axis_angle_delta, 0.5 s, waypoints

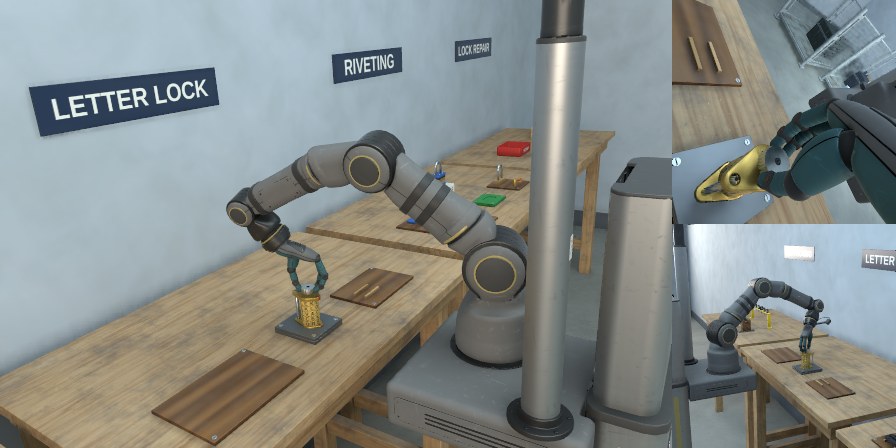R 461 7 103, 0 -1 -100, -86 -52 1, 23, tips 12 21 105, 20 57 105, 6 58 105. Base. Camera -214 835 595, 55 -77 -32, -83 -56 -7

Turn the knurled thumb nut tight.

position: 0.0 0.0 0.0; rotation: 0.93 0.15 -0.35 0.2; gripper: 2.6; thumb: 0.0 -0.1 0.0; index: 0.0 0.1 0.0; middle: 0.0 0.2 0.0
base: 0.0 0.0 0.0
